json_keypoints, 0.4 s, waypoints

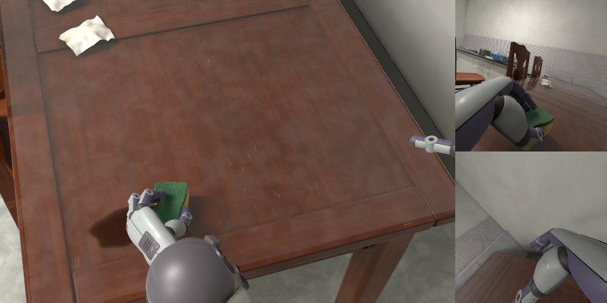R 443 -181 1053, 93 18 -31, 17 -98 -4, 106, tips 16 -12 136, 28 115 137, 6 116 138, -18 116 134. L 650 211 811, 61 -58 -54, -78 -56 -29, 41, tips 17 -18 137, 24 -73 138, 5 -79 138, -14 -73 134. Camera 77 416 1760, 53 -30 -79, -47 -88 2
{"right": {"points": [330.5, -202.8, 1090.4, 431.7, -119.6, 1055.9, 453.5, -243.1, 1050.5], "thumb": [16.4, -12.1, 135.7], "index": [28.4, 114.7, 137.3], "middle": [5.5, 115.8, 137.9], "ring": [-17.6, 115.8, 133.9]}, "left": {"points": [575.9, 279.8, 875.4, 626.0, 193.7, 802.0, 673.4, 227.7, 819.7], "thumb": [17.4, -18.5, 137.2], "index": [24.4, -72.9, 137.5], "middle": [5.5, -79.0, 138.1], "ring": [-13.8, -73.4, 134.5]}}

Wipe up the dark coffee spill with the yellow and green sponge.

{"left": {"points": [568.5, 289.0, 863.7, 624.5, 207.1, 792.2, 660.8, 233.7, 805.5], "thumb": [16.4, -24.7, 135.9], "index": [24.3, -72.6, 137.5], "middle": [5.5, -75.5, 137.2], "ring": [-14.0, -70.7, 133.8]}}
